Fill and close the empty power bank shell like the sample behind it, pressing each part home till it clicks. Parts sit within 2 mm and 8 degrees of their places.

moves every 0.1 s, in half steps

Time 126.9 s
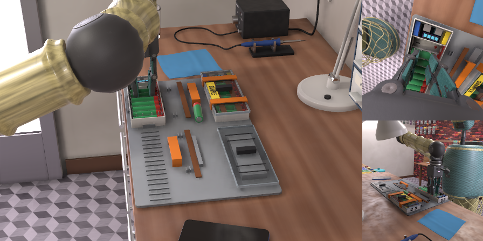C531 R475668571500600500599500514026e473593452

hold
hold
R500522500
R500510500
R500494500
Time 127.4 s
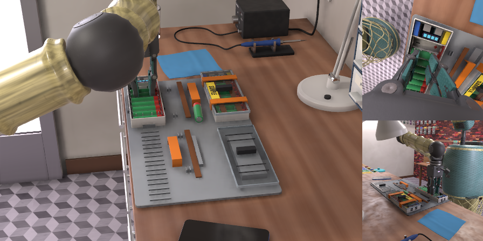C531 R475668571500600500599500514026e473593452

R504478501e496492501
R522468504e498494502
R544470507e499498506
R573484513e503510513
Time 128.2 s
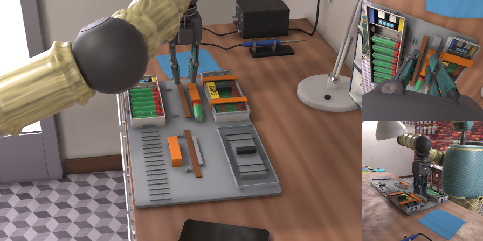C531 R501662576500600500599500514026e474597458

R538510506e504514511
R516508503
hold
hold
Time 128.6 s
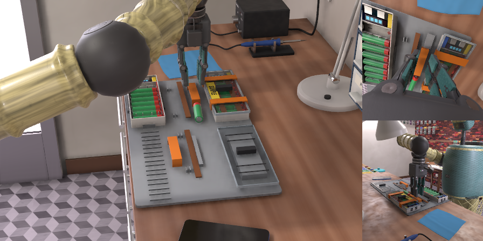C531 R504663576501600500599499514026e474599460

hold
R500500500500502500500
hold
hold
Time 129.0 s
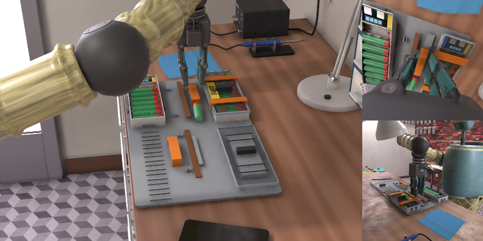C531 R504663576501600500599499513026e474599460

R498514500
R498528500
R498528500
R500518500
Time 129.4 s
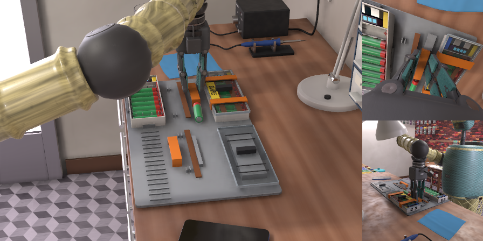C531 R504668576501600500599499513026e475600460

R500510500
hold
hold
R498500500500500500484
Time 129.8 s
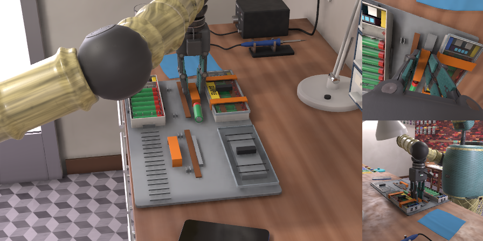C531 R504669576501600500599499513025e475601460

hold
hold
hold
R500494500
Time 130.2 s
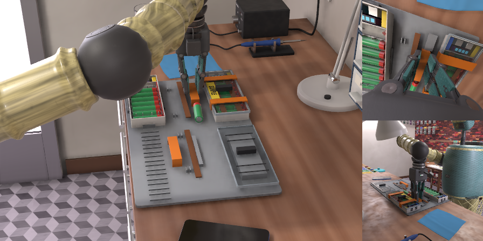C531 R504669576501600500599499513019e475601460

R500474500e498494500
R498452498e495484495
R493448482e494476480
R486458460e496474458
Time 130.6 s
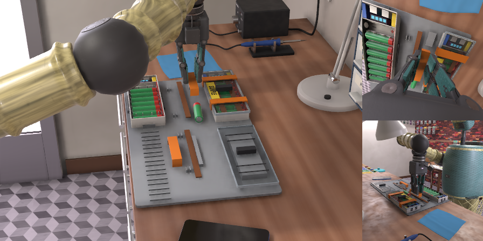C531 R503660574501600500599499513019e474597458

R475478434e498476430
R467490414e498482408
R463496403e497486395
R461498402e494490399
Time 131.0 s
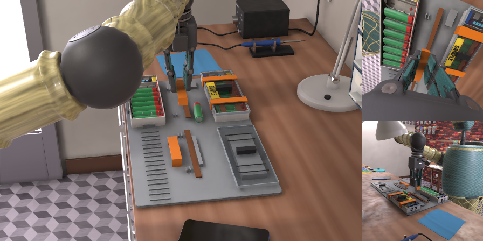C531 R496658555502600501599498513019e473593440

R461500402e489490402
R463502403e487492403
R463500403e483494403
R463502403e480498406
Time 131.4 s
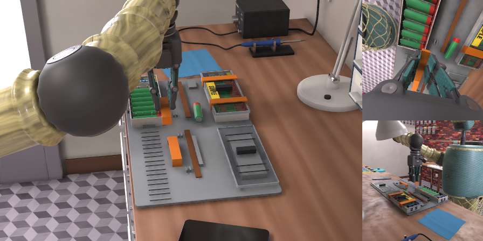C531 R488658534501600501599498513019e470591418

R465506411e479502412
R470510427e482504427
R479516451
R489520475
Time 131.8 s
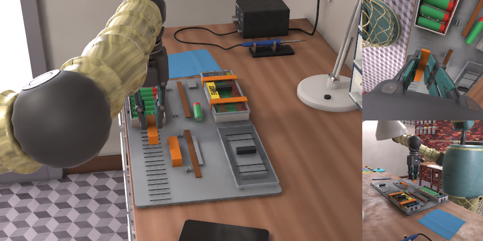C531 R482661521501600501599499513019e466592402

R497514493
hold
hold
R498500500
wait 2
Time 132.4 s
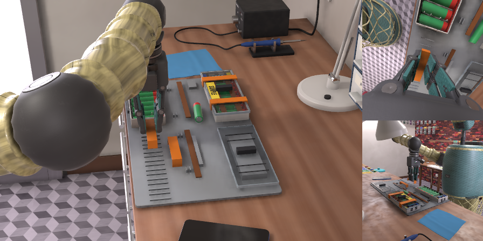C531 R482662520501600500599499513019e466592401

R500500500
hold
R500502500
R500512500500498500500
R500522502498496500500
R500528502e509516508
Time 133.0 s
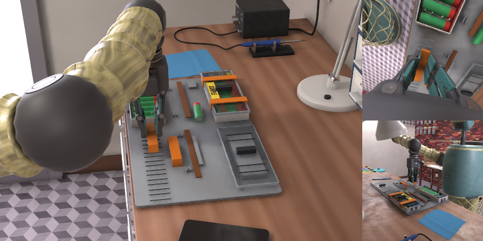C531 R482665520501600499599499515019e467593402

R500526502
R500518500
R500510500
hold
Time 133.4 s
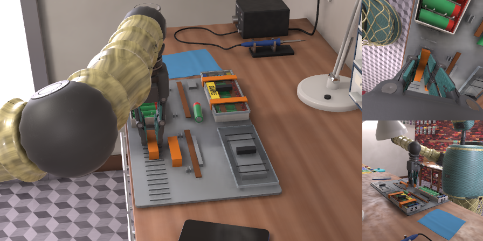C531 R482669520501600499599499515019e468595402

R500502502
hold
R500500500
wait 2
R500500500500500500510
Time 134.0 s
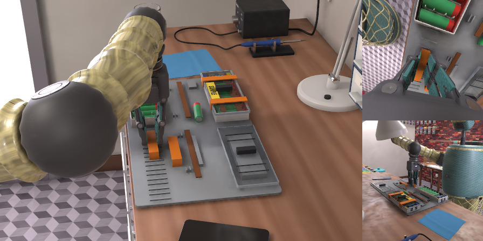C531 R483669520501600499599499515019e468595402

R500500500500500500506
hold
hold
R500498502
